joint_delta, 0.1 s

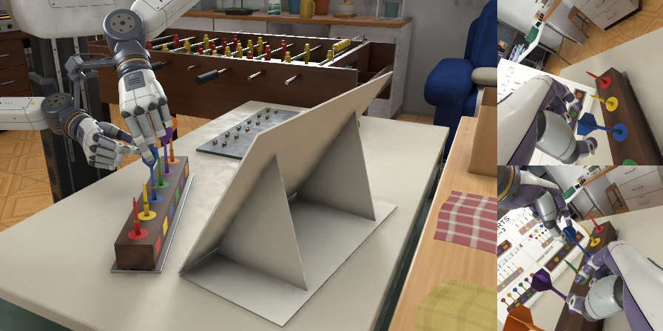R joints -13 24 -40 117 -57 -36 150, 446 -47 106, 62 73 -27, 76 -65 0, 7, tips 15 31 124, 15 63 126, 7 43 74, -10 40 66, -22 39 59. L joints 94 3 -120 92 -139 58 -99, 572 -85 146, 21 16 -97, -87 49 -11, 28, tips 16 -17 124, 15 -76 125, 7 -43 74, -10 -40 66, -21 -40 59. Torso joints 727. Base. Camera 1279 -425 448, -72 57 -40, 62 78 0

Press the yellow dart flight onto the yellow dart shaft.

R500500500500500500500501t500500500i500500500m500500500r500500500l500500500 L502500501501502501500500t500501501i500500500m500500499r500500500l500500500
